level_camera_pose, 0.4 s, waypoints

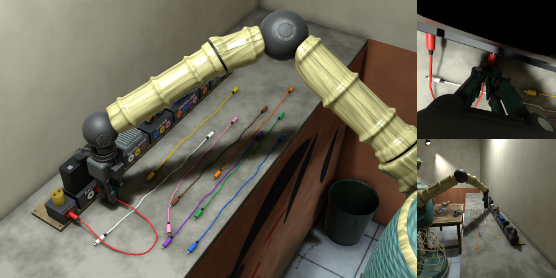R -262 987 871, -4 100 3, 55 0 84, 10. Base. Camera 2053, 0 67 74, 100 0 0
R435747468496600503555500584010 B500500500

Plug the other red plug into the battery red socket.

R432747469495600503554500584000
